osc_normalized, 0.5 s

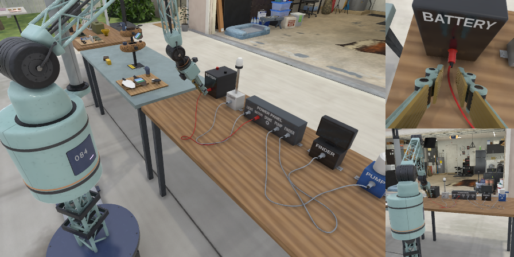R 345 830 56, 32 46 -83, 82 -58 0, 28. Base. Camera 775 -515 742, -28 77 -57, 94 35 0

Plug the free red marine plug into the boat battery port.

[-0.197, -0.279, 0.436, -0.002, -0.006, -0.010, 0.24, 0.000, 0.000, 0.000]
